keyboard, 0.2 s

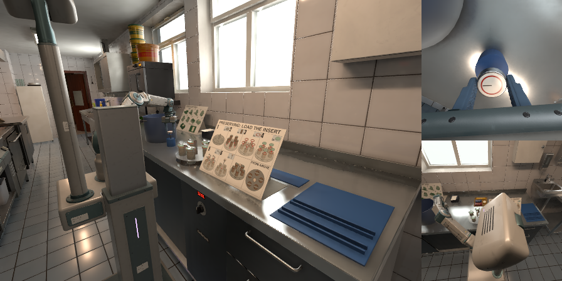R -330 313 1529, 0 100 -1, 98 0 -20, 47. Base. Camera 429, -1 25 97, 100 3 0

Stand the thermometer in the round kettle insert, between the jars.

> r11 x9
